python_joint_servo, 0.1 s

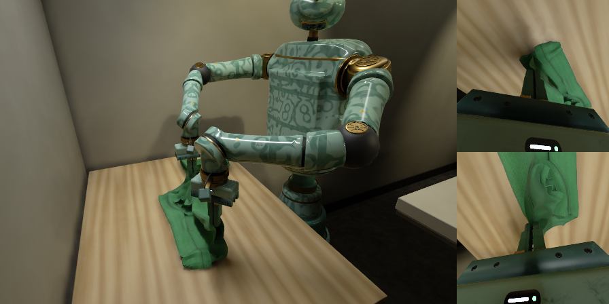R joints 92 19 -115 85 -112 75 -39, 482 -88 109, 1 1 -100, 100 -7 1, 4. L joints 72 38 -77 83 104 -103 -64, 524 234 138, 1 0 -100, 64 -77 1, 2. Torso joints 392. Base. Camera 717 712 560, -40 -82 -40, -90 44 0
right.servo_j([1.600, 0.324, -2.009, 1.482, -1.954, 1.303, -0.686])
right.gripper.move(0.004)
left.servo_j([1.249, 0.666, -1.346, 1.450, 1.820, -1.799, -1.125])
left.gripper.move(0.002)
torso.move(0.392)
base.move(0.000, 0.000, 0.000)

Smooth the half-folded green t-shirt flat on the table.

right.servo_j([1.668, 0.342, -1.992, 1.514, -1.917, 1.358, -0.720])
right.gripper.move(0.000)
left.servo_j([1.318, 0.685, -1.339, 1.482, 1.912, -1.884, -1.128])
left.gripper.move(0.000)
